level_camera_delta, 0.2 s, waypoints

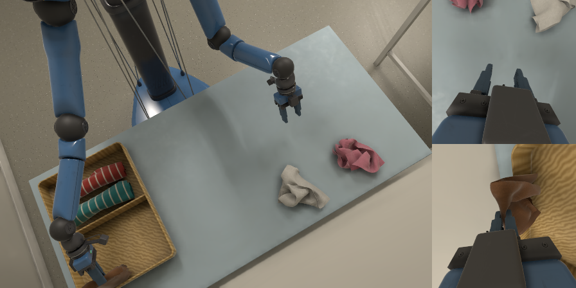R -431 1162 -83, 37 63 -68, -31 78 55, 10. L 245 1216 514, 24 86 -44, -88 0 -48, 50. Base. Camera 1318, -4 95 31, 100 4 0

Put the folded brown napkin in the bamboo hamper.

R492511510499500499496 L500500500500500499500 B500500500
